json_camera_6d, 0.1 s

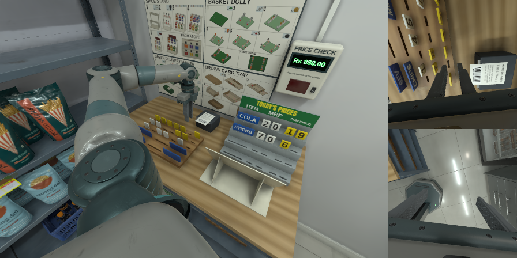R 552 346 39, 0 76 65, 54 55 -64, 128. L -30 -66 863, 0 77 64, 54 -54 64, 27. Base. Head 57 41. Camera 640, 0 -76 -65
{"right": {"position": [0.552, 0.346, 0.039], "rotation": [0.842, -0.352, 0.410, 0.540, 0.549, -0.638], "gripper": 0.128}, "left": {"position": [-0.030, -0.066, 0.863], "rotation": [-0.840, -0.349, 0.415, 0.543, -0.540, 0.643], "gripper": 0.027}, "base": [0.000, 0.000, 0.000], "head": [1.000, 0.708]}

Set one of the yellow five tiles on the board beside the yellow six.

{"right": {"position": [0.551, 0.346, 0.039], "rotation": [0.842, -0.353, 0.409, 0.540, 0.549, -0.638], "gripper": 0.128}, "left": {"position": [-0.095, -0.071, 0.897], "rotation": [-0.840, -0.352, 0.412, 0.542, -0.546, 0.639], "gripper": 0.027}, "base": [0.000, 0.000, 0.000], "head": [1.000, 0.708]}
